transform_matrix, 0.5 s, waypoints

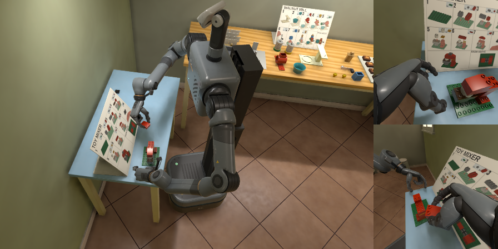R 371 -36 180, -41 39 -83, 80 58 -13, 15, tips 17 24 123, 25 66 124, 6 45 64, -14 43 56. L 401 184 65, -16 -62 -76, -99 12 12, 45, tips 17 -4 122, 27 -88 123, 6 -44 75, -13 -40 67. Base. Camera 399 868 1328, -18 -59 -79, -98 20 7
right matrix: -0.432 0.804 -0.408 0.371 0.716 0.581 0.387 -0.036 0.548 -0.125 -0.827 0.180; gripper: 0.015; thumb: 0.017 0.024 0.123; index: 0.025 0.066 0.124; middle: 0.006 0.045 0.064; ring: -0.014 0.043 0.056
left matrix: -0.016 -0.986 -0.164 0.401 -0.773 0.116 -0.624 0.184 0.634 0.117 -0.764 0.065; gripper: 0.045; thumb: 0.017 -0.004 0.122; index: 0.027 -0.088 0.123; middle: 0.006 -0.044 0.075; ring: -0.013 -0.040 0.067
base: 0.000 0.000 0.000

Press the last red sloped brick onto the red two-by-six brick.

right matrix: 0.000 0.994 -0.111 0.389 0.811 0.065 0.581 0.036 0.585 -0.090 -0.806 0.174; gripper: 0.001; thumb: 0.020 0.041 0.119; index: 0.024 0.052 0.120; ring: -0.013 0.043 0.056
left matrix: -0.016 -0.986 -0.164 0.401 -0.773 0.116 -0.624 0.185 0.635 0.117 -0.764 0.065; ring: -0.013 -0.040 0.066
